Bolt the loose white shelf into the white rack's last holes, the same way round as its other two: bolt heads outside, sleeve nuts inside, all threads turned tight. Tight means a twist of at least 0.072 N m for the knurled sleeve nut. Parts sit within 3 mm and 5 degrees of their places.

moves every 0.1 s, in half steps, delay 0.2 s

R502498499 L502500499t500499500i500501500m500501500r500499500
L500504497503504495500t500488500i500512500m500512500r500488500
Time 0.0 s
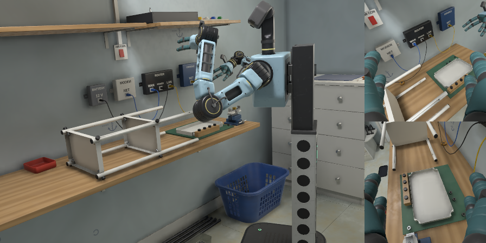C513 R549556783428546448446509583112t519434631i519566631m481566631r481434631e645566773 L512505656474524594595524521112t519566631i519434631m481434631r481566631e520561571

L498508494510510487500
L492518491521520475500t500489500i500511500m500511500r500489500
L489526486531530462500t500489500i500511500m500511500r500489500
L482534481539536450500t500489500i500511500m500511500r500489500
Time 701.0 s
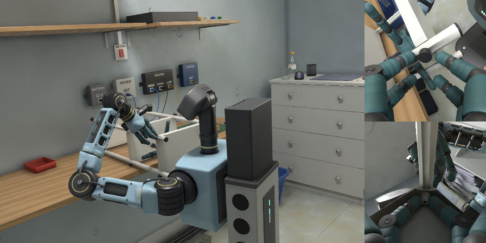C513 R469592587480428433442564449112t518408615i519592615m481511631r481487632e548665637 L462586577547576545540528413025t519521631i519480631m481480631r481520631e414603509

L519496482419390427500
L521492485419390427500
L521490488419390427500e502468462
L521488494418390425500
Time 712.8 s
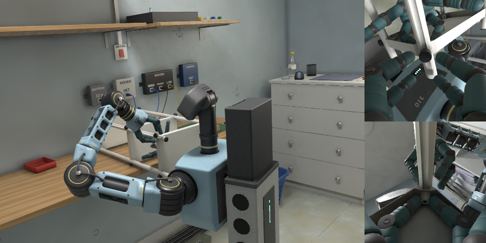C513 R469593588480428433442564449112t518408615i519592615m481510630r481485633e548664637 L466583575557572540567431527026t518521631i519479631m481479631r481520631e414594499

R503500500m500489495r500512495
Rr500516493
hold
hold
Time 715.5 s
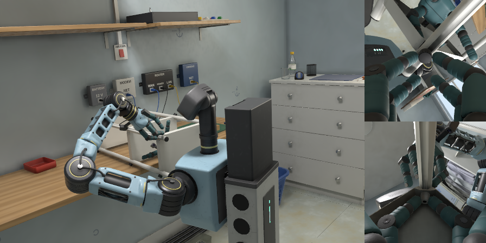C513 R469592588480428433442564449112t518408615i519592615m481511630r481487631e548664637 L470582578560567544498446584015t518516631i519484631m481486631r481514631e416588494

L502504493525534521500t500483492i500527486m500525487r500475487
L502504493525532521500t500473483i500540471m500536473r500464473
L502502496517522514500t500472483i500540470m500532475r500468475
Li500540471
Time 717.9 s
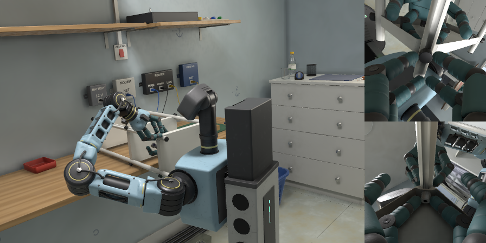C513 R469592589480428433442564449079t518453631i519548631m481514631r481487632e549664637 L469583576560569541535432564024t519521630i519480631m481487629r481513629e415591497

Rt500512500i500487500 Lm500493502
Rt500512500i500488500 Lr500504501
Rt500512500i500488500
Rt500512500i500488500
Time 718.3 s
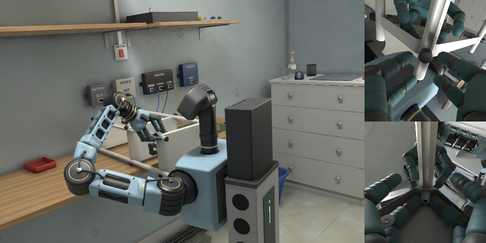C513 R469592589480428433442564449054t518466631i519536631m481514631r481486632e549664637 L469583576560569541535432564029t518523631i519477631m481479631r481521630e415591497

Rt500512500i500488500 Lm500499500
Rt500506500i500488500 Lr500501500
Rt500506500i500495500
Ri500495500
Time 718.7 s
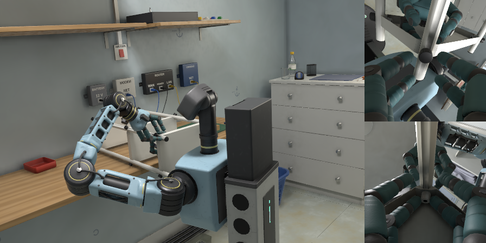C513 R469593589480428433442564449026t518479631i519521631m481514631r481486632e549664637 L469583576560569541535432564029t518523631i519477631m481478631r481522631e415591497

R502500499m500505500r500495499 L502498499
R504504502 L500496497
R507508505502500499500r500494499 L498492494
R510514512505500496500m500501500r500498500 L491486489
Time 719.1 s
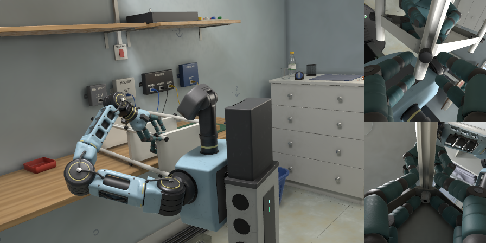C513 R469593589480428433442564449019t518482631i519518631m481517631r481484631e549664637 L469583576560569541535432564029t518523631i519477631m481478631r481523631e415591497

R512516518509498492500 L487478485
R510514518r500501500 L481470480
L477466478
Rr500501500 L481472480
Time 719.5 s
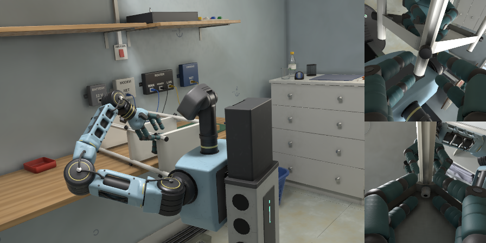C513 R471595591478431431444567451019t518483631i519518631m481518631r481482631e553662639 L467580574560569541535432564029t518523631i519477631m481478631r481523631e415591496

hold
R502498499
hold
hold
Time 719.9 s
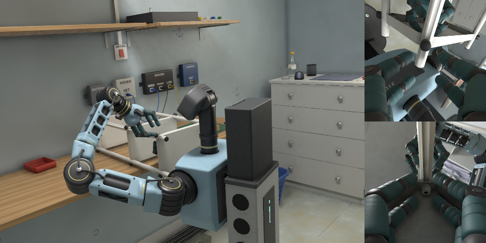C513 R471596592478432430445568451019t518483631i519518631m481518631r481482631e553662640 L465577572560569541535432564029t518523631i519477631m481478631r481523631e416590495

hold
R505500506491504505500
R508500516478506511500
R513502531461512519500
R519504542448514525500
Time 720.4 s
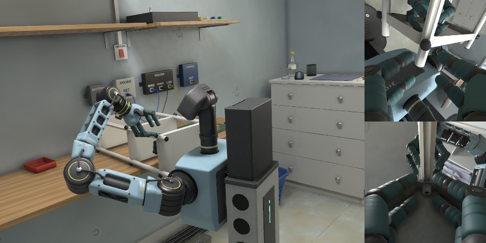C513 R471595593478429433443565450019t518483631i519518631m481518631r481482631e554663638 L465577572560569541535432564029t518523631i519477631m481478631r481523631e416590495

R523514551444518520500
R530528556451520509500
R539552561466520489500
R548574562478516474500e626482464
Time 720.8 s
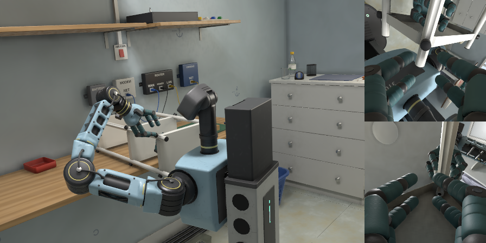C513 R474597600482412456433544440019t518483631i519518631m481518631r481483631e556673623 L465577572560569541535432564029t518523631i519477631m481478631r481523631e416590495

R546592553488510463500
R536602538494504464500
R514610514497496471500
R495616494496490480500
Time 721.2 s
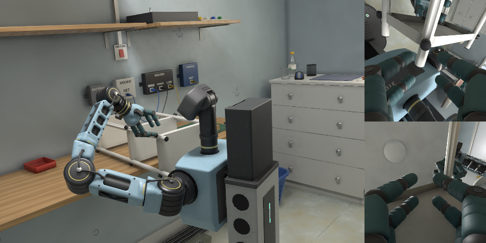C513 R481611610463413467436549441019t518483631i519518631m481518631r481483631e575669618 L465577572560569541535432564029t518523631i519477631m481478631r481523631e416590495

R481622480494486487500e492506494
R473624470494484489500
R472624466495482491500
R476620473496484493500
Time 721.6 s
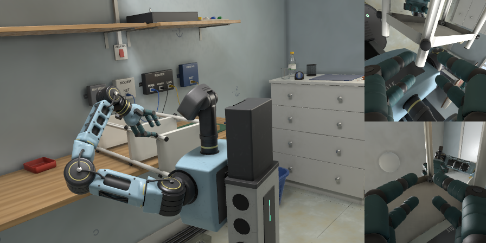C513 R478630607459415468444552435019t518483631i519518631m481518631r481483631e577669616 L465577572560569541535432564029t518523631i519477631m481478631r481523631e416590495

R500602510502498490500
R529582554507514486500
R558564592513528484500
R575554614516536482500e575448522
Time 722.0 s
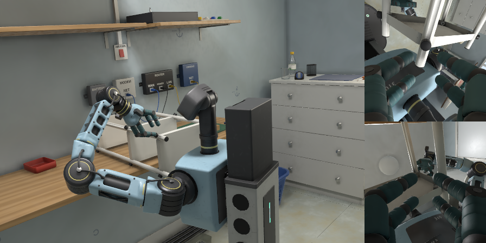C513 R478646610454418467447555435019t518483631i519518631m481518631r481483631e574670615 L465577572560569541535432564029t518523631i519477631m481478631r481523631e416590495

R587550622518538480500e577440522
R593550623519538479500e573436520
R599550621518536478500
R604550617517534476500
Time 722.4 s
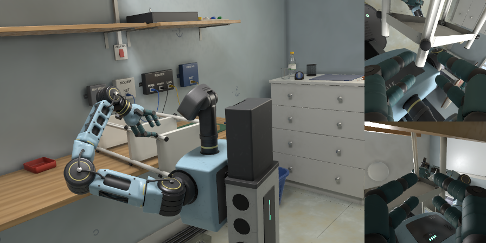C513 R491655628439427470443567452019t518483631i519518631m481518631r481483631e586662618 L465577572560569541535432564029t518523631i519477631m481478631r481523631e416590495

R607550614515532475500
R610552609514532473500e544448503
R613552606513532471500e538452500
R612552599510532471500e533458499
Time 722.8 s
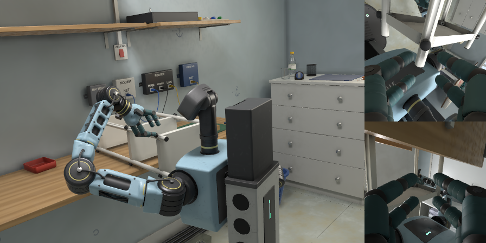C513 R505662643426437475446577466019t518483631i519518631m481518631r481483631e595653618 L465577572560569541535432564029t518523631i519477631m481478631r481523631e416590495

R600544584508528475500e524468498
R580534566505524481500
R553520542503516487500
hold
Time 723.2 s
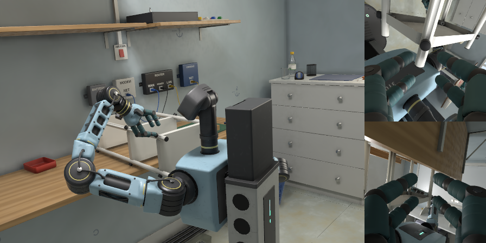C513 R522671658414451485454586478019t518483631i519518631m481518631r481483631e599647618 L465577572560569541535432564029t518523631i519477631m481478631r481523631e416590495

hold
hold
hold
hold
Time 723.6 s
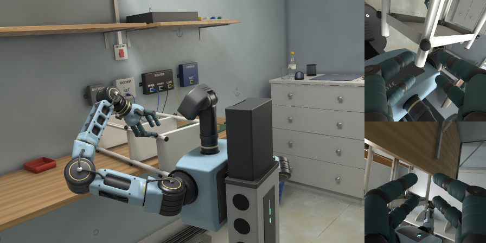C513 R524672660413452488455587479019t518483631i519518631m481518631r481483631e600646618 L465577572560569541535432564029t518523631i519477631m481478631r481523631e416590495

hold
hold
R499498498
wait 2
R499496498 L500496497e502494496
R500488497e500488500 L500490497e502486496
R500476497e500476500 L500478497e502474496
R500462497e498462501 L500462497e500462497
R502448499e500450500 L500448497e500450500
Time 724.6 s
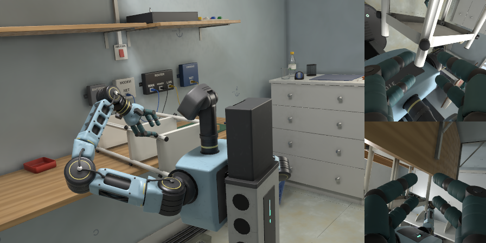C513 R524670660413452488455587479019t518483631i519518631m481518631r481483631e600645618 L465575572560569541536432564029t518523631i519477631m481478631r481523631e416588495

R500436500e503440500 L500436497e501440502
R500430500e504436499 L500430497e503436503
R499432498e504438499 L502434499e503438503
R500436497e503440497 L503438497e501442502
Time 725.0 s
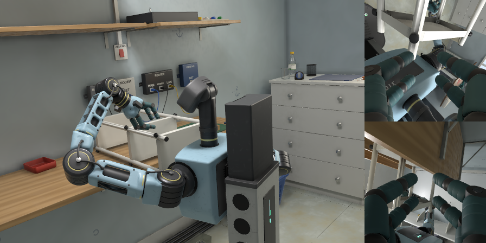C513 R524660660413452488455587479019t518483631i519518631m481518631r481483631e600637618 L465565572560569541535432564029t518523631i519477631m481478631r481523631e416580495

R500442497e500444500 L503444497e500444500
R502442499e500444500 L500442497e500444500
R502444499e498444501 L500444497e499446498
R502442499e500442500 L500442497e500444500
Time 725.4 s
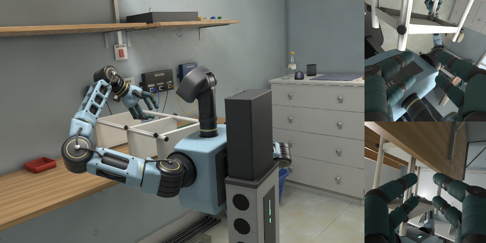C513 R524653660413452488455587479019t518483631i519518631m481518631r481483631e601628618 L465557572560569541536432564029t518523631i519477631m481478631r481523631e416571495

R500444497e500444500 L500444497e499444498
R500442497e500444500 L500442497e500444500
R500444497e500446500 L500444497e499446498
R500442497e500444500 L500444497e500446500
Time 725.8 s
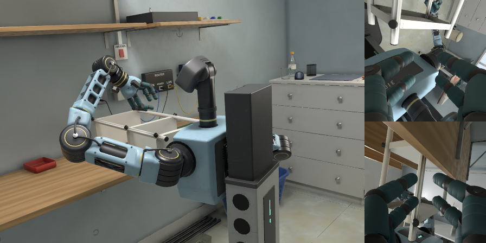C513 R524643660413452488455587479019t518483631i519518631m481518631r481483631e601619618 L465548572560569541535432564029t518523631i519477631m481478631r481523631e416562495

R502442499e500444500 L500444497e500446500
R502444499e500444500 L502444496e499446498
R502442499e498444501 L502444496e499444498
R499440498e500442500 L502440496e500442500
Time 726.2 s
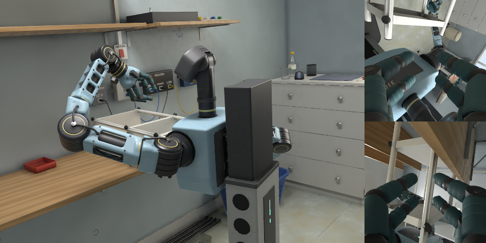C513 R524635660413452488455587479019t518483631i519518631m481518631r481483631e601610618 L465540572560569541535432564029t518523631i519477631m481478631r481523631e416553495

R499442498e500444500 L500442497e500442500
R500444497e500446500 L500444497e500446500
R500452497e497450500 L500452497e497450497
R500462497e494458502 L500462497e496458495
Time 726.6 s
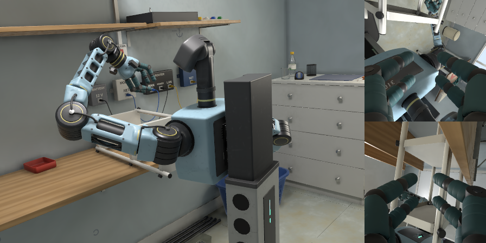C513 R524626660413452488455587479019t518483631i519518631m481518631r481483631e601602618 L465530572560569541536432564029t518523631i519477631m481478631r481523631e416545495

R500476497 Le498472494
hold
hold
hold
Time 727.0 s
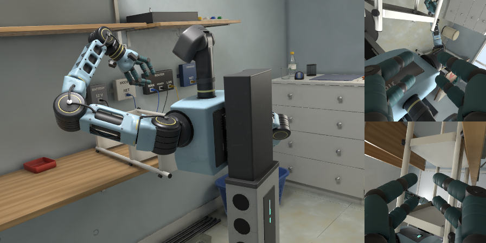C513 R524622660413452488455587479019t518483631i519518631m481518631r481483631e600597618 L465527572560569541535432564029t518523631i519477631m481478631r481523631e416539495

R502496499
R502492499 L502494496
R500484497e500486500 L502486496e500488500
R500474497e500474500 L502474496e500476500
R500460497e498462501 L500460497e500462500
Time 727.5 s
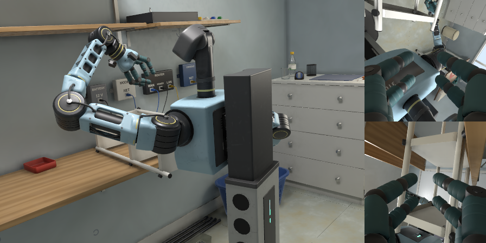C513 R524621660413452488455587479019t518483631i519518631m481518631r481483631e600596618 L465526572560569541535432564029t518523631i519477631m481478631r481523631e416539495

R500448497e500452500 L500448497e500452503
R500436497e503442497 L500436497e501442504
R500430497e504436499 L502432496e501438504
R502434499e502438499 L502434496e501438502
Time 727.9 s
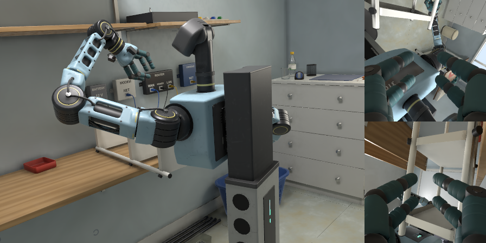C513 R524613660413452488455587479019t518483631i519518631m481518631r481483631e600589618 L465518572560569541535432564029t518523631i519477631m481478631r481523631e416532495

R502434499e502438499 L502436496e501438502
R502438499e500440500 L500438497e500440500
R500436497e500440500 L500438497e500440500
R500438497e500438500 L500438497e500440500
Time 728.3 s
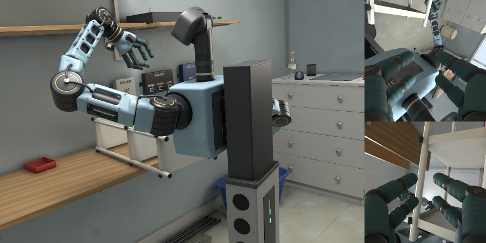C513 R524603660413452488455587479019t518483631i519518631m481518631r481483631e601580618 L465508572560569541536432564029t518523631i519477631m481478631r481523631e416523495

R500440497e498440501 L500440497e499440498
R500440497e498440501 L502440496e499440498
R500438497e500440500 L502438496e499440498
R500436497e500438500 L502438496e500440500
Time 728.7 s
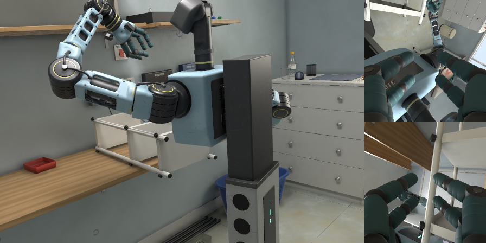C513 R524594660413452488455587479019t518483631i519518631m481518631r481483631e600570618 L465499572560569541535432564029t518523631i519477631m481478631r481523631e416513495

R500436497e502438499 L500436497e500438500
R500436497e500438500 L500438497e500438500
R500438497e500440500 L500438497e500438500
R500440497e500440500 L502440496e499442498
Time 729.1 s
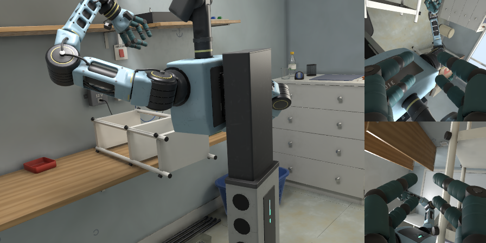C513 R524584660413452488455587479019t518483631i519518631m481518631r481483631e601561618 L465489572560569541536432564029t518523631i519477631m481478631r481523631e416504495

R502440499e500442500 L502440496e500442500
R502442499e500444500 L502444496e499444498
R502440499e500442500 L500442497e500444500
R500442497e500442500 L500444497e499444498
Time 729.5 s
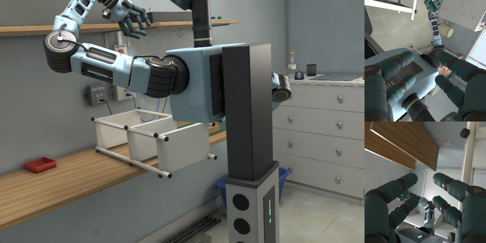C513 R524576660413452488455587479019t518483631i519518631m481518631r481483631e601552618 L465481572560569541535432564029t518523631i519477631m481478631r481523631e416495495

R500442497e498442501 L499442496e499444498
R500446497e496444501 L501448494e499446496
R500454497e494452502 L501456494e498450494
R500466497e496464501 L502468496e499464496
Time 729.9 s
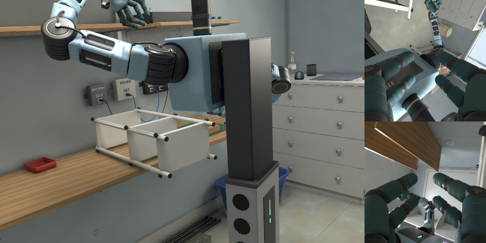C513 R524568660413452488455587479019t518483631i519518631m481518631r481483631e600543618 L465473572560569541535432564029t518523631i519477631m481478631r481523631e416486495

hold
L500490497
hold
hold
